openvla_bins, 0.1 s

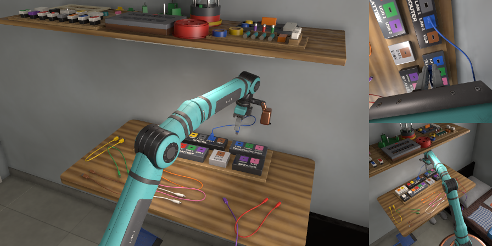R 245 18 1458, -12 85 51, 37 -44 82, 11. Base. Camera 864, 1 -88 -48

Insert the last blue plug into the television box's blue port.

131 135 134 128 128 128 3 128 128 128
